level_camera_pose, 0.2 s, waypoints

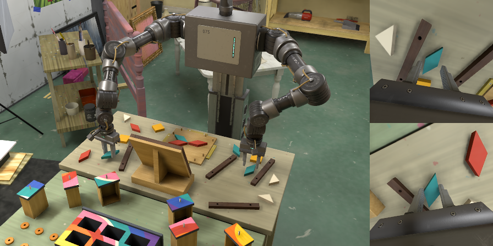R -347 1090 1396, 0 100 -1, -86 0 51, 36. L 302 1088 1316, 0 100 0, -94 0 34, 47. Base. Camera 1948, 0 55 84, 100 -1 0
R413773599500600499414500551036 L576772579500600500406500534047 B500500500

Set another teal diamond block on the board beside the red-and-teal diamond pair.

R421766600500600500414500551032
